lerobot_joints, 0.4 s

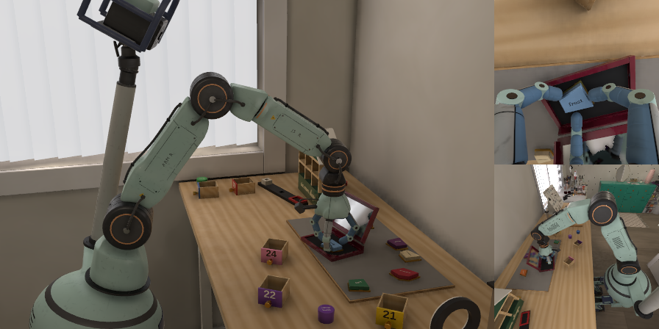R joints 7 16 95 3 55 -65, 502 -53 785, 1 1 -100, 55 83 1, 43, tips 0 -32 133, 25 13 132, -25 14 133. Torso joints 52. Base. Camera -23 -1342 1467, 21 93 -31, 97 -23 -1
{"j1.pos": 6.7, "j2.pos": 15.5, "j3.pos": 95.2, "j4.pos": 2.8, "j5.pos": 55.2, "j6.pos": -64.7, "grip.pos": 30, "thumb_x.pos": 0.0, "thumb_y.pos": -31.5, "thumb_z.pos": 132.7, "index_x.pos": 24.6, "index_y.pos": 13.3, "index_z.pos": 132.1, "middle_x.pos": -25.1, "middle_y.pos": 14.4, "middle_z.pos": 133.2, "t1.pos": 51.6, "forward.pos": 0.0, "left.pos": 0.0, "turn_left.pos": 0.0}

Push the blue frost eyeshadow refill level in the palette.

{"j1.pos": 6.7, "j2.pos": 15.3, "j3.pos": 95.0, "j4.pos": 2.8, "j5.pos": 55.5, "j6.pos": -64.7, "grip.pos": 32, "thumb_x.pos": 0.0, "thumb_y.pos": -30.9, "thumb_z.pos": 132.7, "index_x.pos": 26.1, "index_y.pos": 15.1, "index_z.pos": 133.1, "middle_x.pos": -26.1, "middle_y.pos": 15.0, "middle_z.pos": 133.2, "t1.pos": 51.6, "forward.pos": 0.1, "left.pos": 0.1, "turn_left.pos": 0.0}
